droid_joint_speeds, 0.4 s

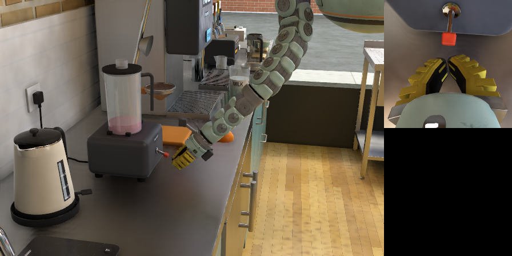R joints 34 -7 -23 11 -72 1 -2, 553 208 40, 71 18 -68, 25 -97 1, 3. Torso joints 941. Camera 226 1534 663, 19 -92 -35, -98 -21 0

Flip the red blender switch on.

[0.65, -0.02, 0.00, -0.11, -0.14, 0.04, -0.37, 0.99, 0.000]
